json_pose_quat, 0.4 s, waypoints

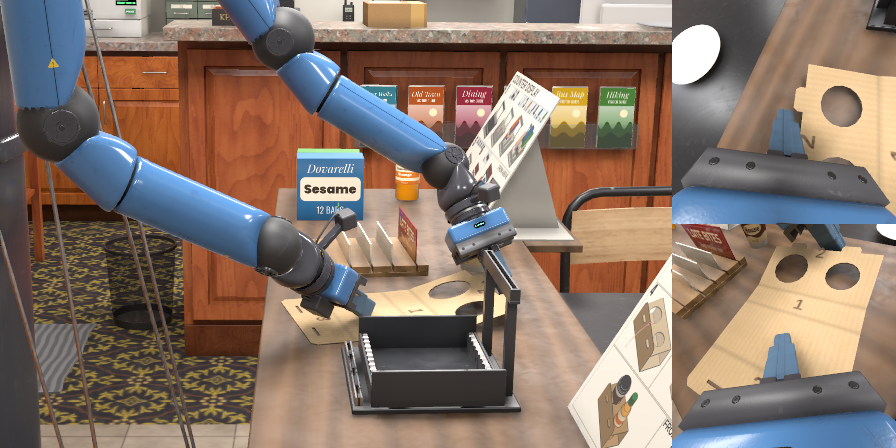R 434 60 20, 47 67 -58, 82 -57 1, 0. L 643 148 26, 47 -45 -76, -87 -38 -31, 0. Base. Camera 600 -1481 543, -13 96 -25, 99 14 1
{"right": {"position": [0.434, 0.060, 0.020], "rotation": [0.211, -0.785, -0.415, -0.410], "gripper": 0.000}, "left": {"position": [0.643, 0.148, 0.026], "rotation": [0.046, 0.756, -0.556, 0.344], "gripper": 0.000}, "base": [0.000, 0.000, 0.000]}

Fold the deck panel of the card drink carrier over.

{"right": {"position": [0.432, 0.059, 0.012], "rotation": [0.209, -0.789, -0.416, -0.401]}, "left": {"position": [0.645, 0.147, 0.025], "rotation": [0.047, 0.756, -0.556, 0.343]}}
